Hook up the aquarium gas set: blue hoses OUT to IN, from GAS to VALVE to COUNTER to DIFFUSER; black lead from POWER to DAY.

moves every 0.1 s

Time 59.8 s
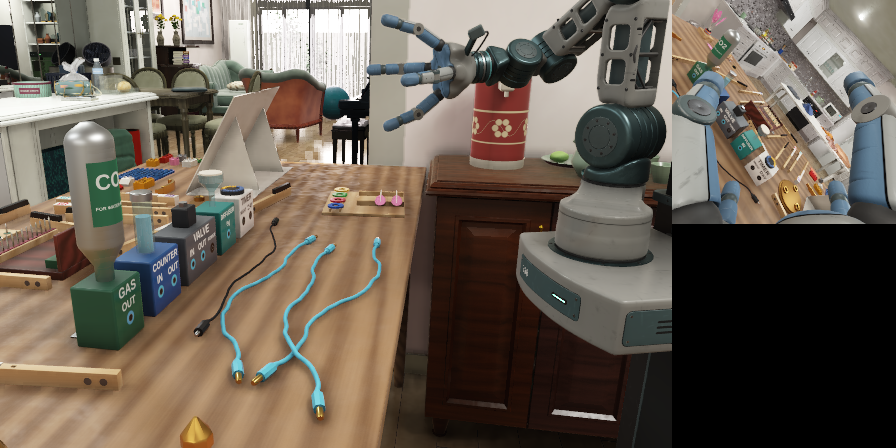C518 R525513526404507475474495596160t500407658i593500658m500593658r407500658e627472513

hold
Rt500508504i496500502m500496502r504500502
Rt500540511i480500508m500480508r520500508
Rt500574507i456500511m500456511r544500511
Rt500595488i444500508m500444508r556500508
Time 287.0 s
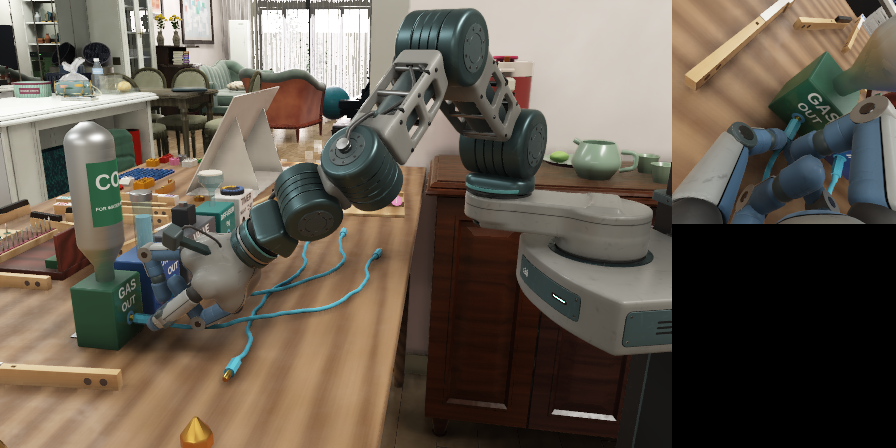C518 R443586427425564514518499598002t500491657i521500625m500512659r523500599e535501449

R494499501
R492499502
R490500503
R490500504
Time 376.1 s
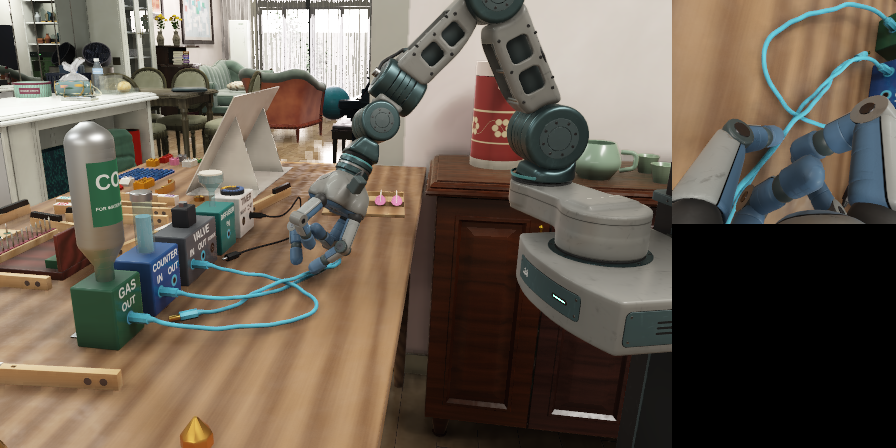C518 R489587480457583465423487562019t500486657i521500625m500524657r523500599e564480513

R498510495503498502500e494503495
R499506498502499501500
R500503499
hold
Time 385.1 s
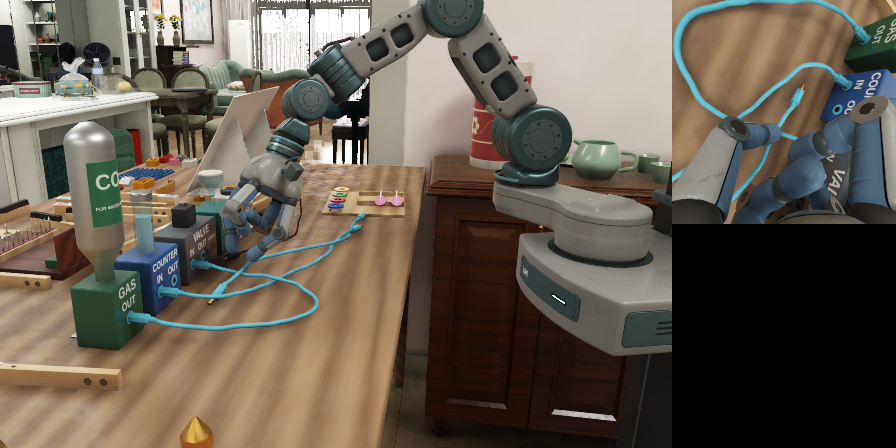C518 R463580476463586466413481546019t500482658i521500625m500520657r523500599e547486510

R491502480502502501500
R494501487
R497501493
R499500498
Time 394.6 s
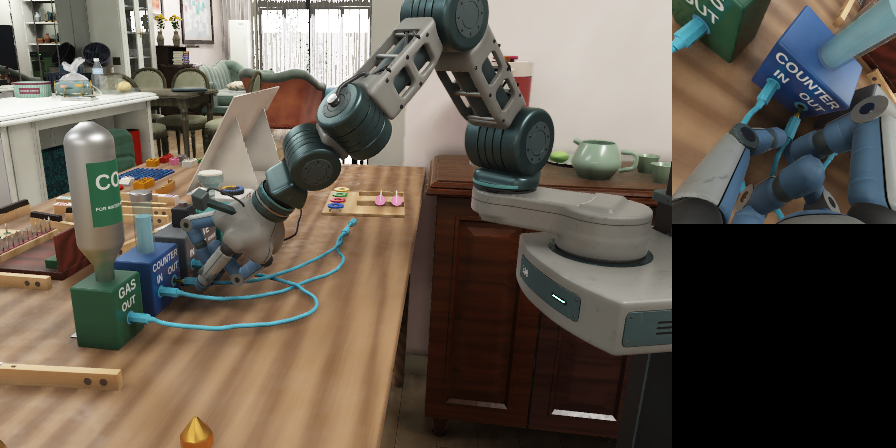C518 R452586459438576519529500596003t500490658i521500625m500512659r523500599e539491472

R499499499
R498499499
R498499500
R497499500
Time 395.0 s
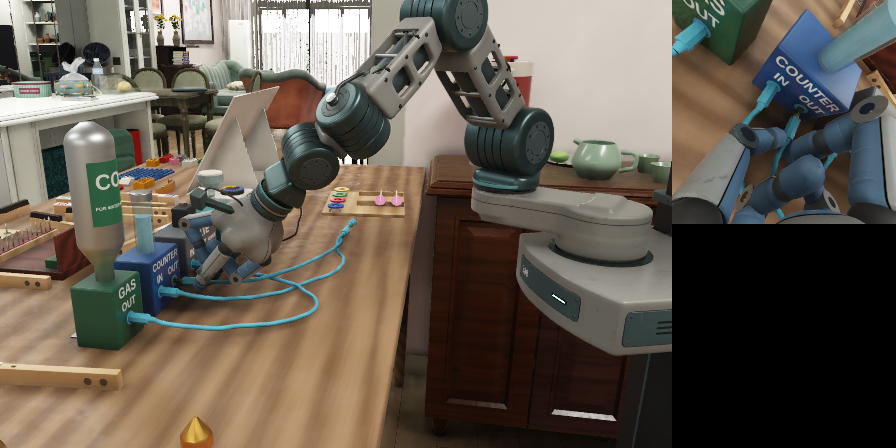C518 R451586459438576519529500596003t500490658i521500625m500512659r523500599e539491471

R497500501
R497500501
R498500501
hold
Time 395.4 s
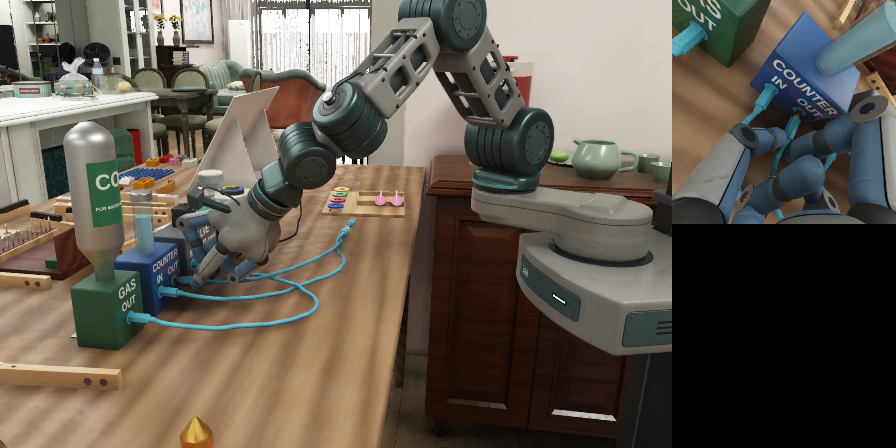C518 R450586459438576519529500596003t500490658i521500625m500512659r523500599e538491471

R499500500
hold
R499500500
hold
R499500500500499500500
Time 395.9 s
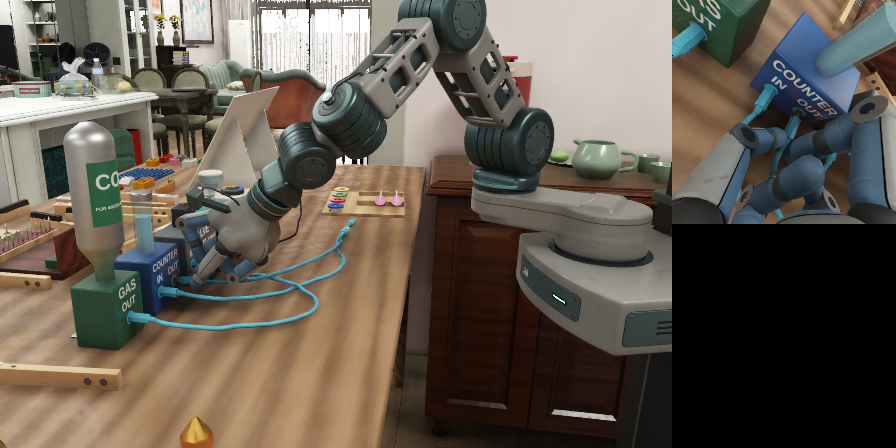C518 R450586459438576519529500596003t500490658i521500625m500512659r523500599e538491471

R499501500500498501500
R498501500500496502500
R496502500501494503500
R496501501501493503500
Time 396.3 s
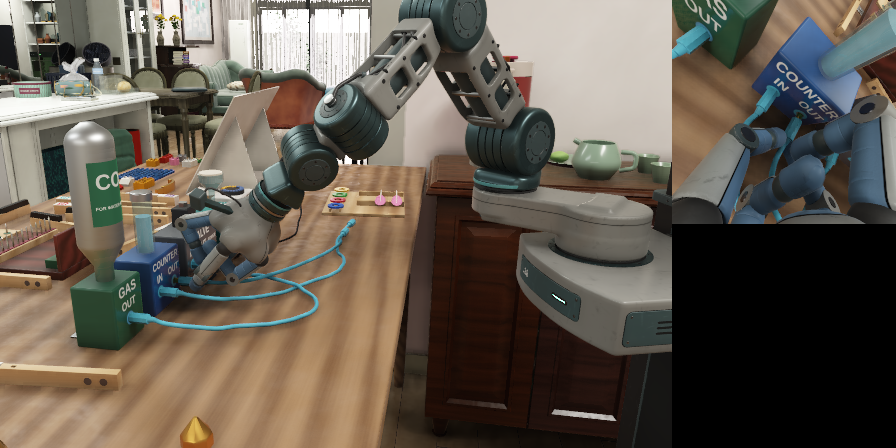C518 R449586459435574516524500597003t500490658i521500625m500512659r523500599e538491472

R497501501500494502500
hold
R498500500500498501500
Rt500501498m500495497
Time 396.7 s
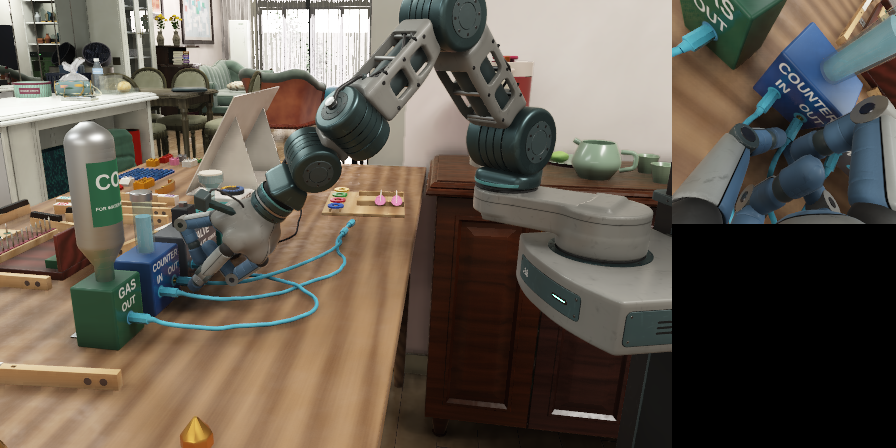C518 R449586459433573512518500598003t500490658i521500625m500512659r523500599e539491474

Rm500493496
Rt500501497m500491495
Rt500503497m500489494
Rt500505497m500487493
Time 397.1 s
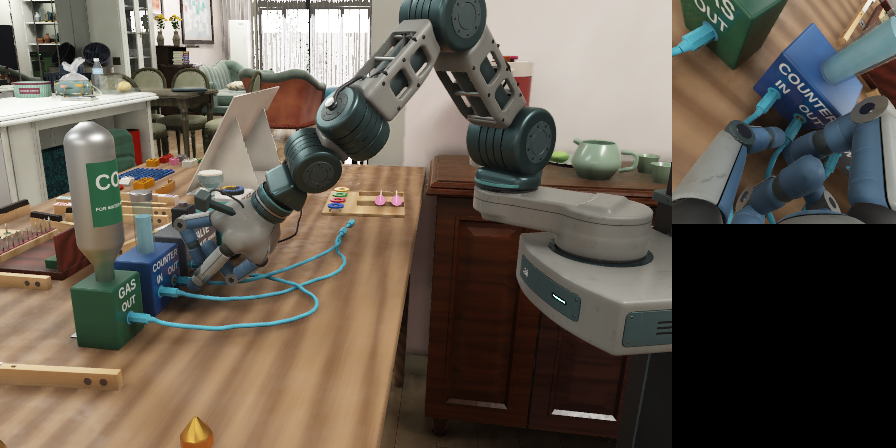C518 R449586460433573512518500598004t500488657i521500625m500511658r523500599e539491474

Rt500508498m500488494
hold
hold
R498500500
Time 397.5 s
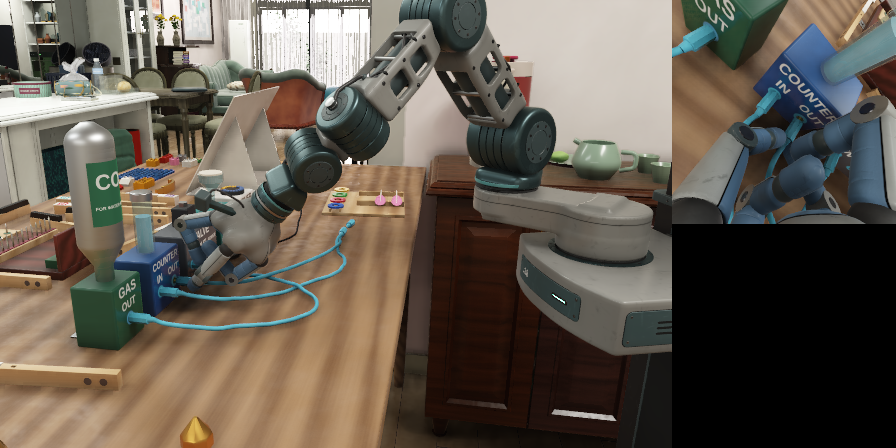C518 R449586459433573512518500598003t500490658i521500625m500512658r523500599e539491474

R496501500
R494501501
R492500502
R491499502
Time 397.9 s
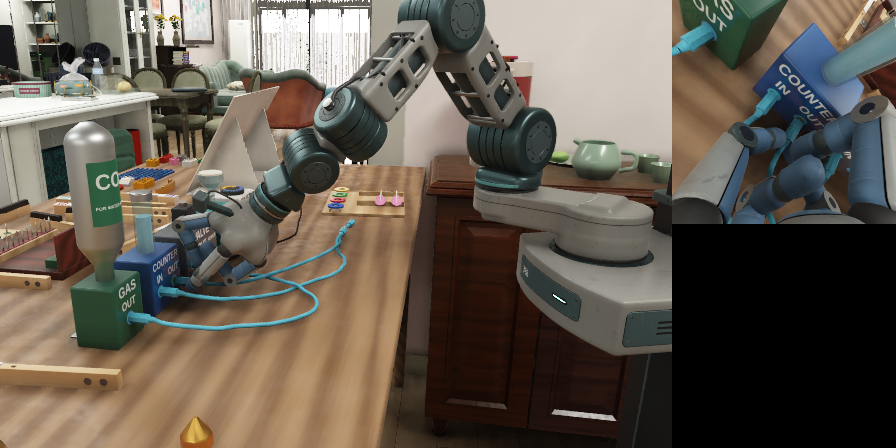C518 R448586460433573512517500598003t500490658i521500625m500512658r523500599e538491474

R489499503t500501499m500496498
R490500503t500502499m500494497
R490500504m500491497
R490500504t500504499m500491497
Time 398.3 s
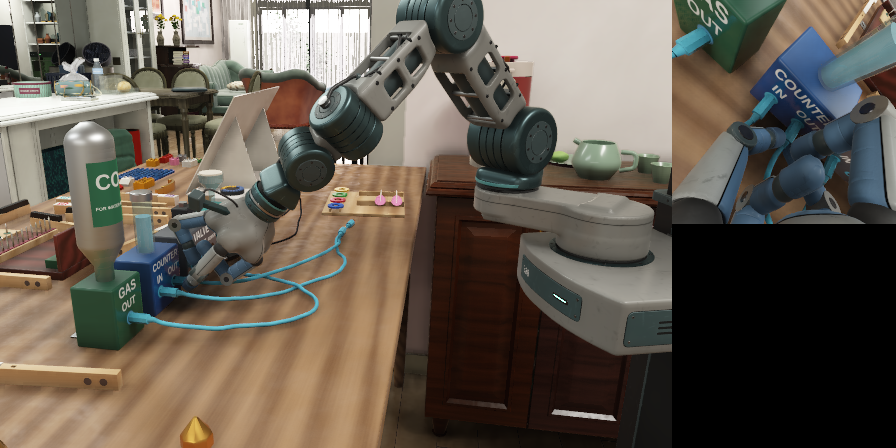C518 R447586460433574512517500599003t500489658i521500625m500512658r523500599e537492475

Rt500505499
R490500503500501501500t500507498m500490496
hold
R489501504
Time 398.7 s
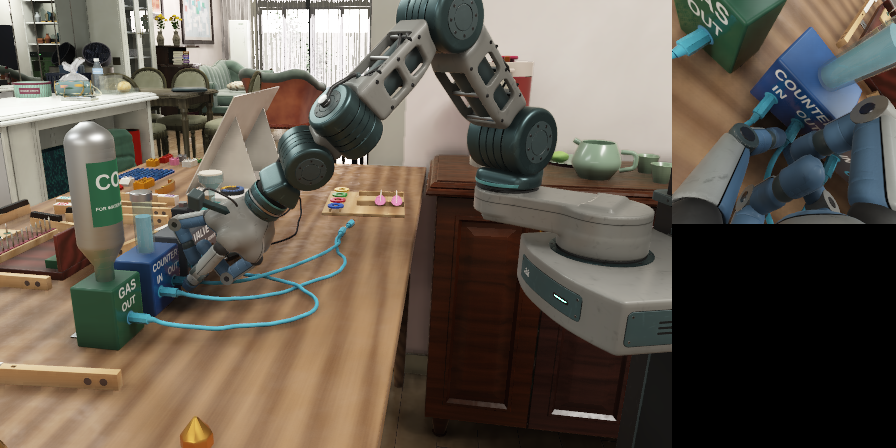C518 R447586460434574512517500598003t500490658i521500625m500512659r523500599e537491474

hold
R490501504
hold
R492501503
R494501502500500501500
R496501500500500500500
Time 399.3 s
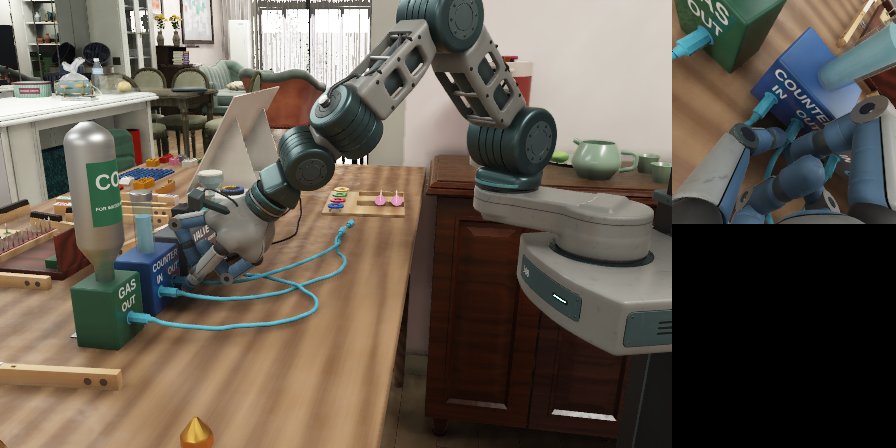C518 R447586460434574512518500598003t500490659i521500625m500512659r523500599e537491474

R497501500
R498501500
hold
Rt500501498m500496497
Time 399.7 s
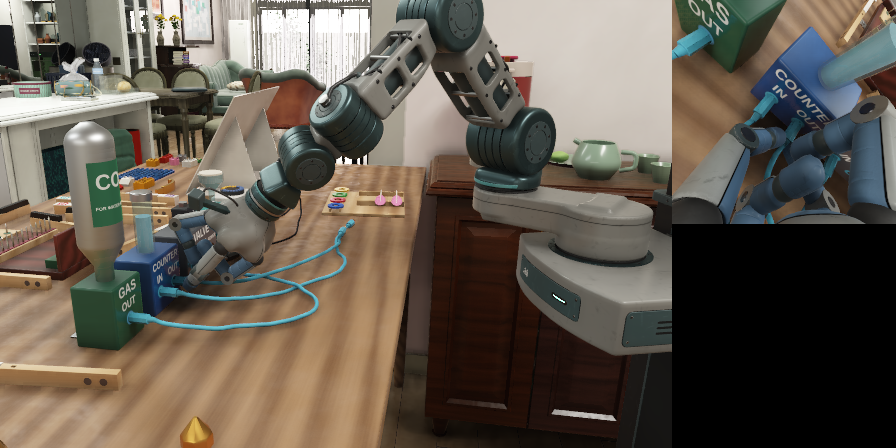C518 R447586460434574512518500598003t500490659i521500625m500512659r523500599e538491474

Rt500502496
R498501499t500503495m500495496
R498500500t500500496m500501499
Rt500499498m500506500
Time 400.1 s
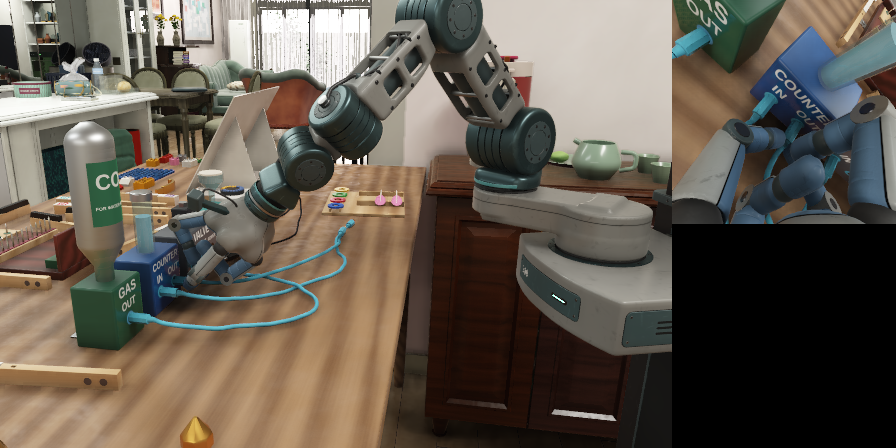C518 R447586460434574512518500598005t500488655i521500625m500513658r523500599e537491474

Rt500497501m500506500
Rt500496504m500506500
Rt500499503m500507500
Rm500507500
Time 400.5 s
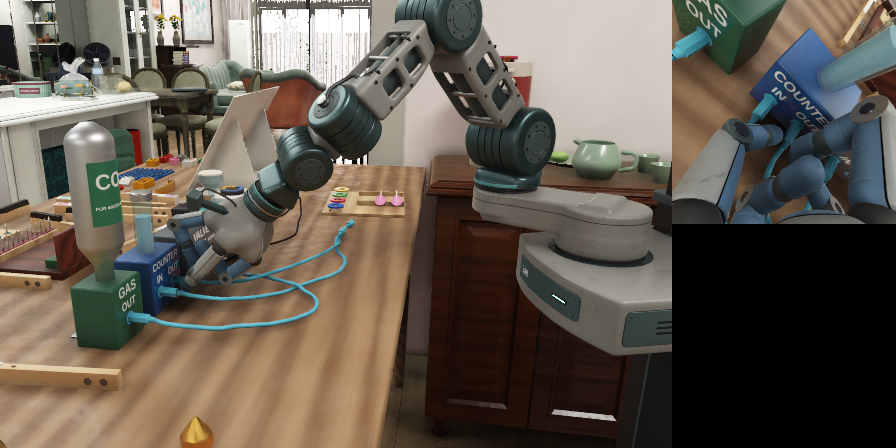C518 R447586460434574512518500598016t500486658i521500625m500521658r523500599e537491474

Rm500504500
Rm500502500
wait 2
R501499500
R503497500
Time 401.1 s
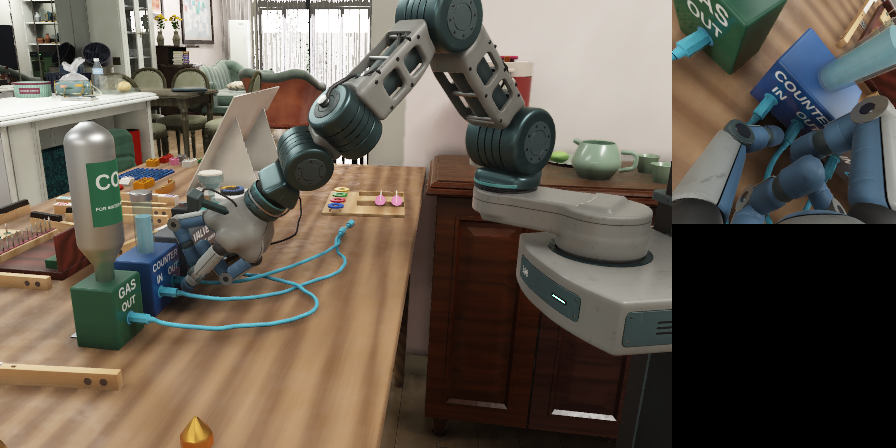C518 R447586459434574512518500598019t500486658i521500625m500524658r523500599e537491474

R507492500500501500500
R512488501500503500500
R519484504500506500500
R527483510500510499500
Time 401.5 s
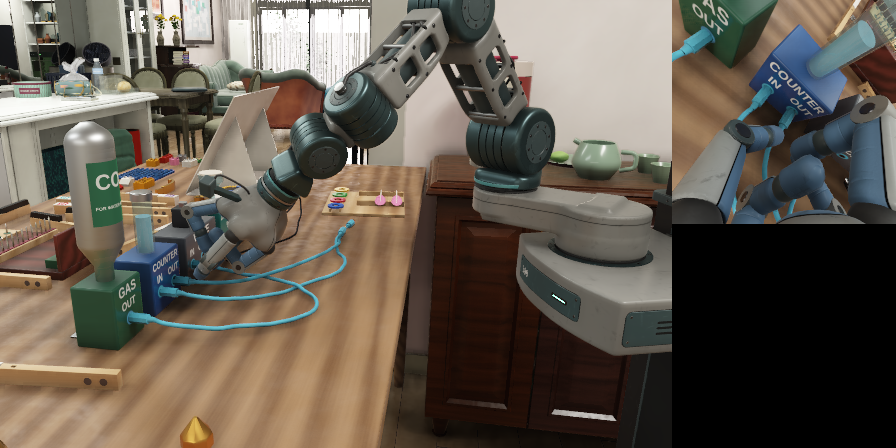C518 R453581461434574516523500597019t500486658i521500625m500524658r523500599e542488475

R531484515499513499500
R531487519500516499500
R528492523500519499500
R524496525500520499500
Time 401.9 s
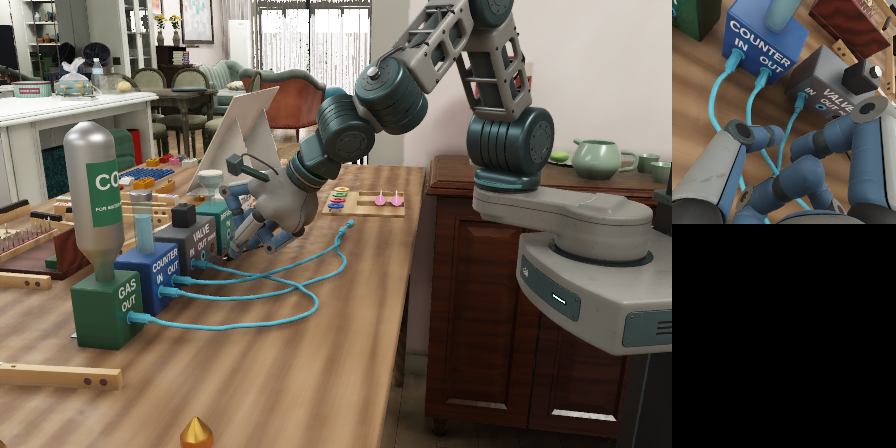C518 R466576470441575530546501589019t500486658i521500625m500524658r523500599e549483477

R521499528500520499500e504500501
R519500529500520500500e502502501
R518501529500520500500e500503501
R518501529500520499500
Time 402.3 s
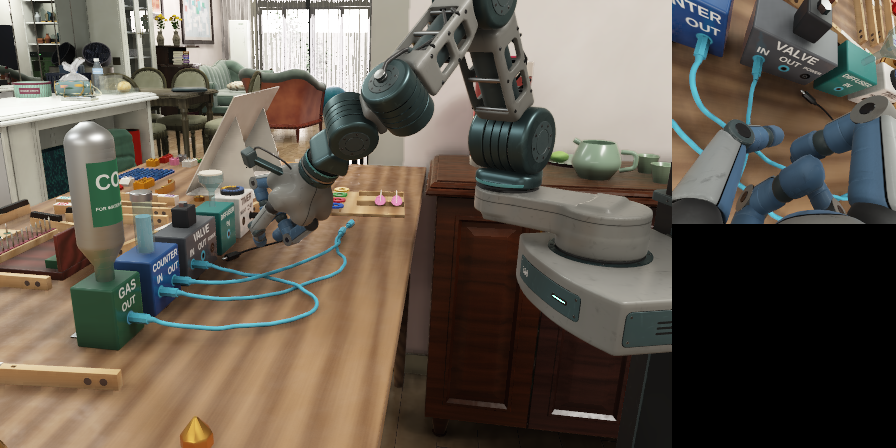C518 R474576482452575545569501573019t500486658i521500625m500524658r523500599e550483477

R518501529500520499500
R518501530500520499500
R518501529500520499500
R517501529500520499500
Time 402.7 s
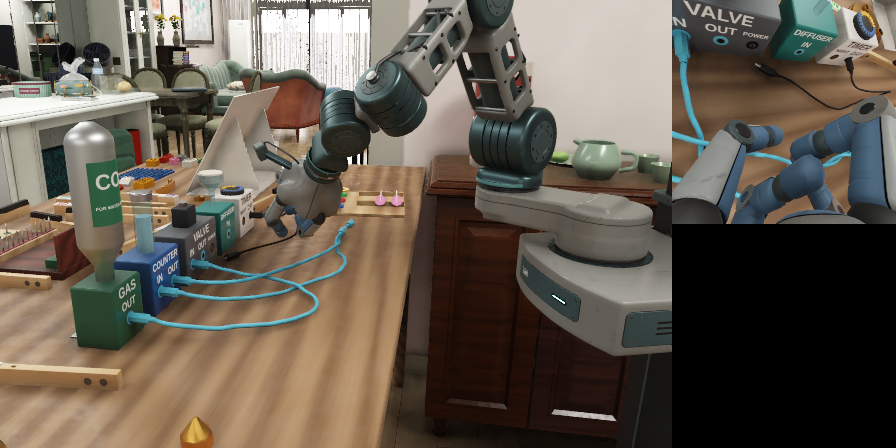C518 R482576495467576556587501550019t500486658i521500625m500524658r523500599e550483479

R517501529500520499500
R517501530500519499500
R518502530500519500500
R518503530500519500500
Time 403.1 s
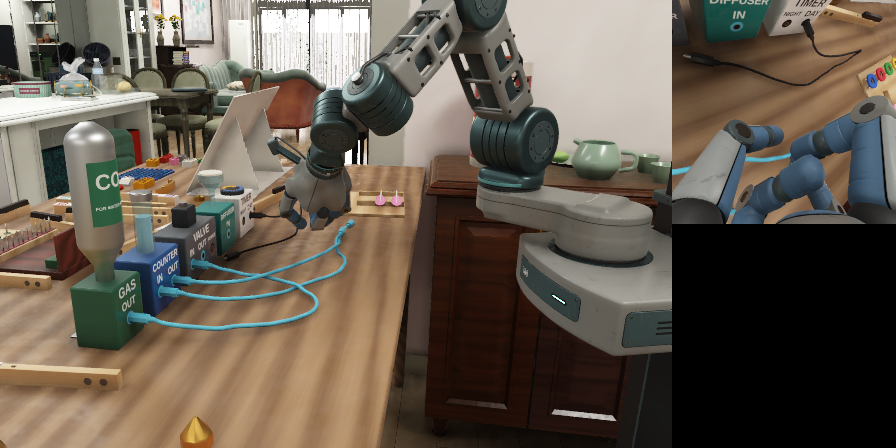C518 R490577508484576563597501524019t500486658i521500625m500524658r523500599e548484482

R517505531500519499500
R517507531500519499500
R517508531500518500500
R516508529500517500500e496508515
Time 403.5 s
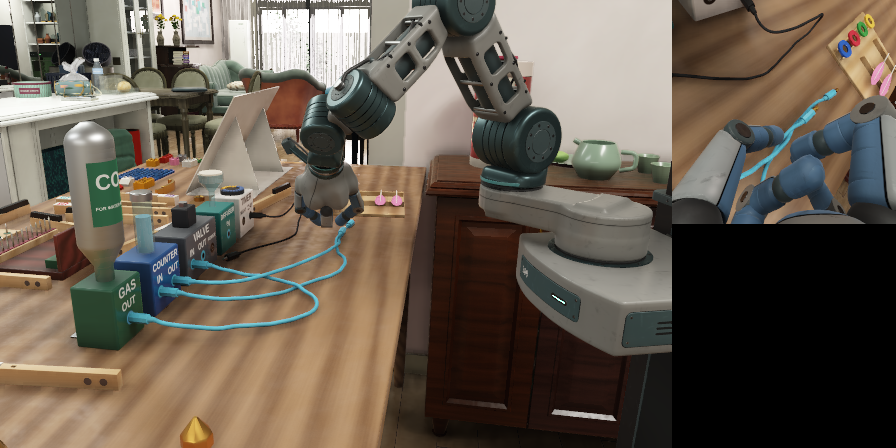C518 R497580521502577564600500497019t500486658i521500625m500524658r523500599e545485487

R513507525500514500500e498511515
R511506520500512500500e499513513
R507504512500508500500
R503502507500504500500
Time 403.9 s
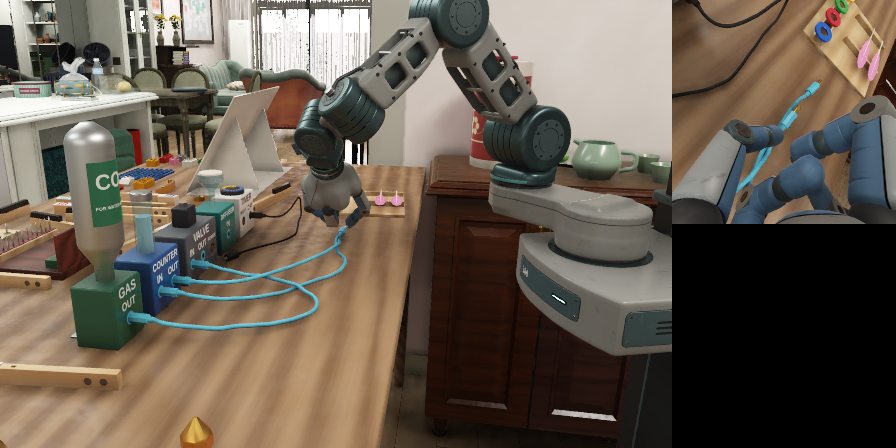C518 R501582528511577563598500482019t500486658i521500625m500524658r523500599e544490492

R501500503
hold
hold
hold
R499502501
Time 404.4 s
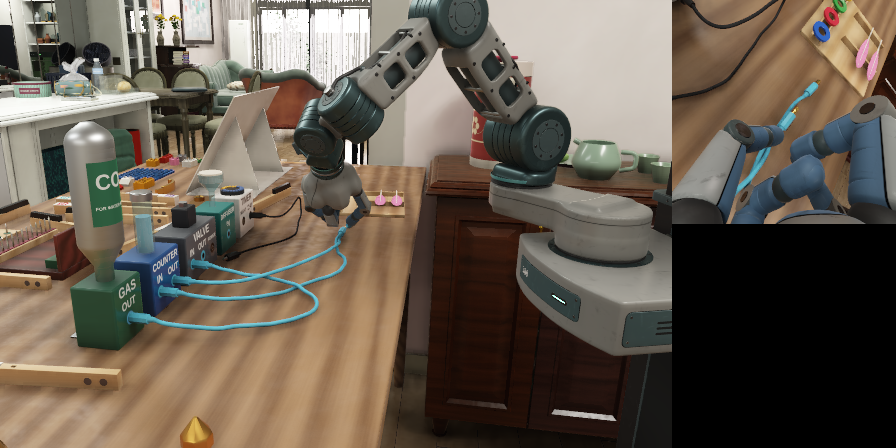C518 R502582529512577563598500482019t500486658i521500625m500524658r523500599e544490492

R499504503500501500500
R499508506500503500500e495509503
R499511508500504500500e496514505
R499513508500503500500e497515505
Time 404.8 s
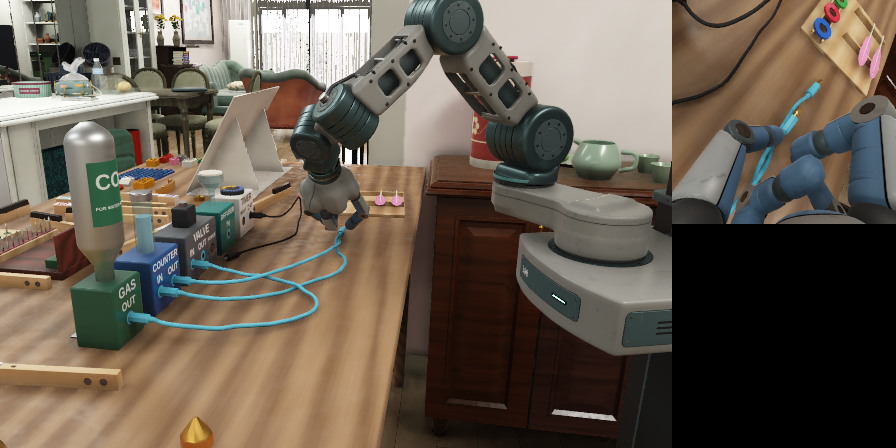C518 R501585531514577563598500478019t500486658i521500625m500524658r523500599e542493493

R500512506e499512504
R500510503e499510502
R501508502e501508502
R500506501
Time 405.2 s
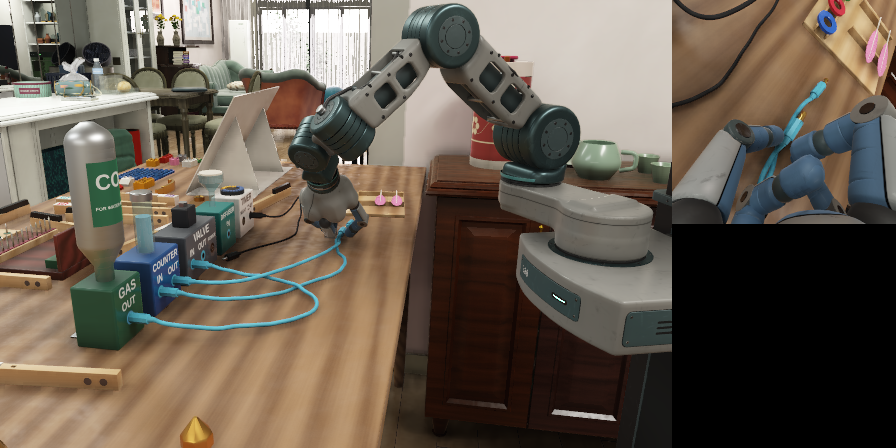C518 R501590533515577563597500477019t500486658i521500625m500524658r523500599e542498494

R501503501
hold
hold
hold
R501501500
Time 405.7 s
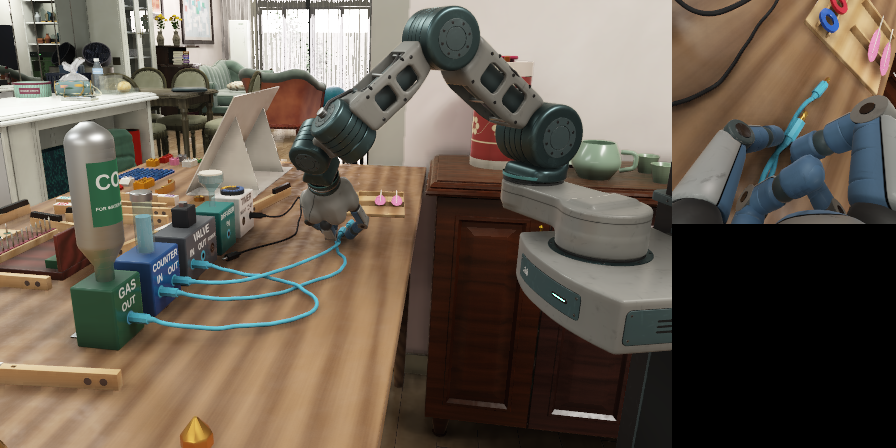C518 R501590533515577563597500477019t500486658i521500625m500524658r523500599e542498495

hold
R502501500
R502501501
hold
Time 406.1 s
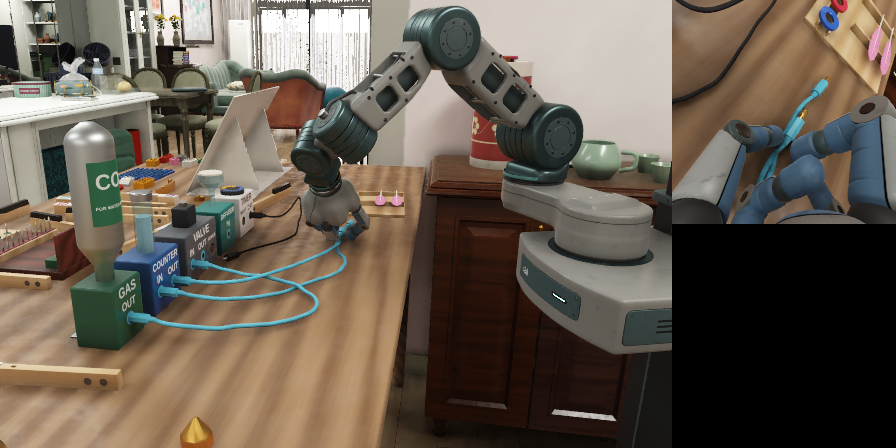C518 R502591533515577562597500477019t500486658i521500625m500524658r523500599e542498495

hold
R500500499
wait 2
Rt500504500m500494500
hold
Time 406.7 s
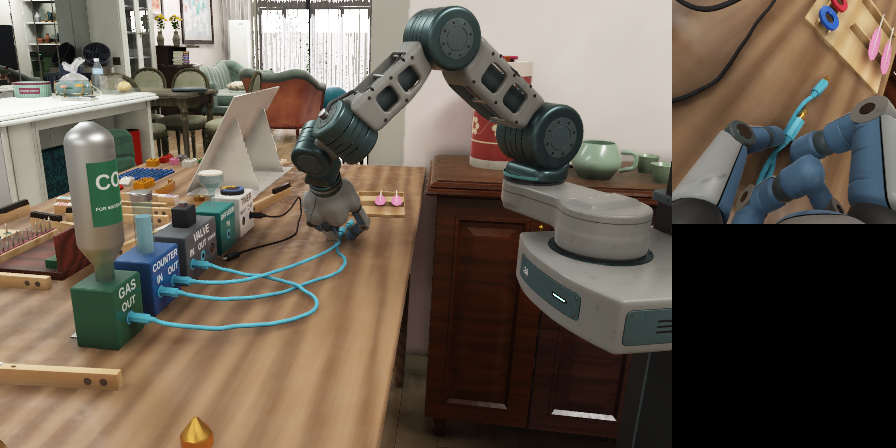C518 R502591533515577562597500477014t500488658i521500625m500521658r523500599e542498495

Rm500494500
Rm500494500
Rm500494500
Rm500494500
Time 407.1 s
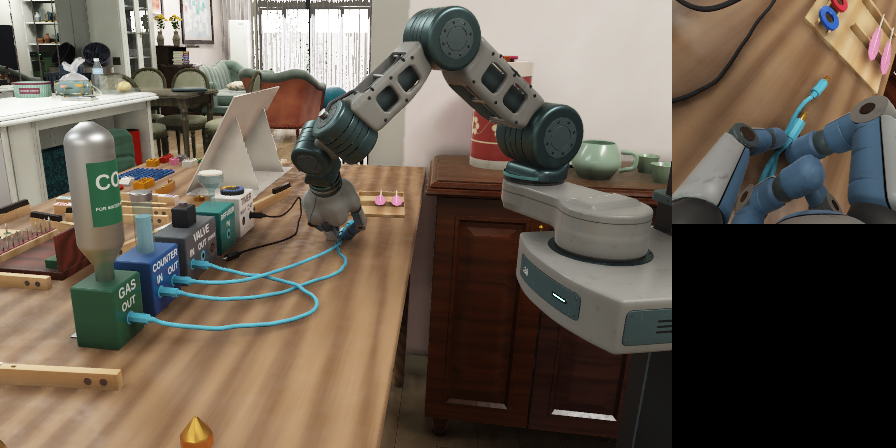C518 R502591533515577562597500477006t500490658i521500625m500515658r523500599e542498495

Rm500494500
Rm500494499
Rt500502499m500493499
Rt500503497m500492498
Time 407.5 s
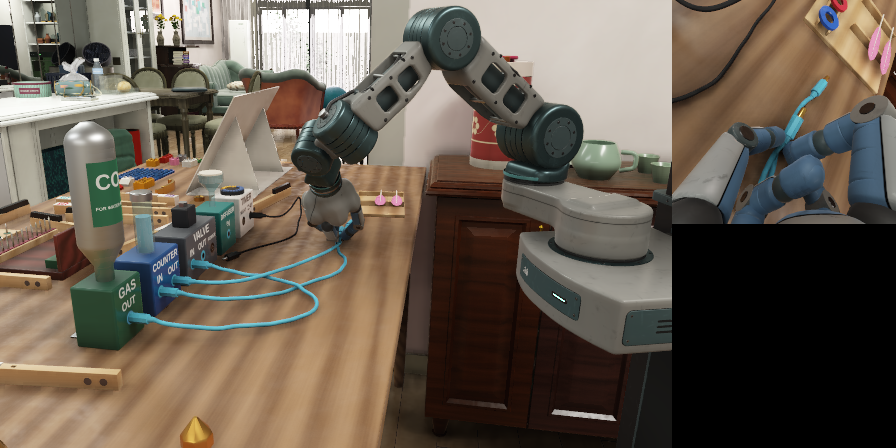C518 R502591533515577562597500477004t500488659i521500625m500511659r523500599e542498495

Rt500505496m500490496
Rt500508495m500490494
Rt500511494m500493496
Rt500514493m500496497
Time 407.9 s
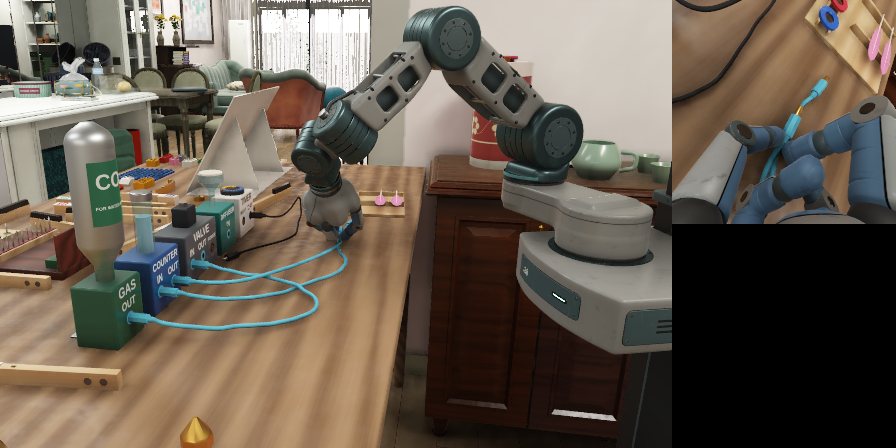C518 R502591533515577562597500477004t500488658i521500625m500510658r523500599e542498495

R500499500t500517493
R500498500
R499496500500499500500
R498494499501496500500
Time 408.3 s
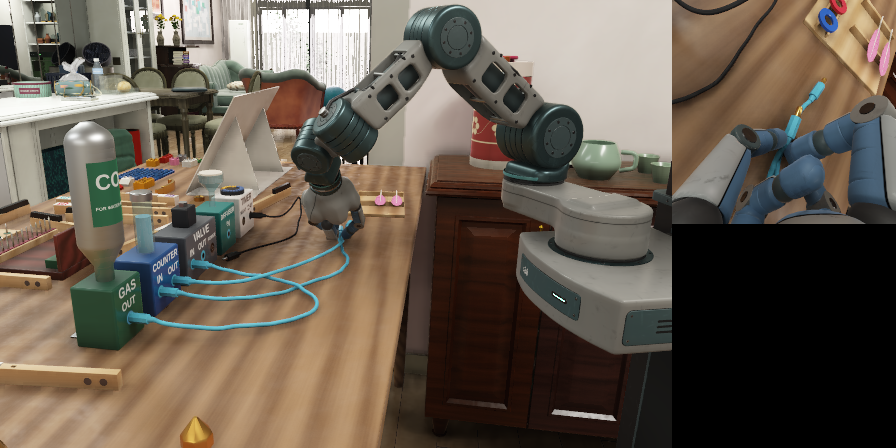C518 R502590533514577563598500478003t500492658i521500625m500514659r523500599e542498495

R495493497501492500500
R494494496501489500500
R493494496502487500500
R493495496502488500500e511498497
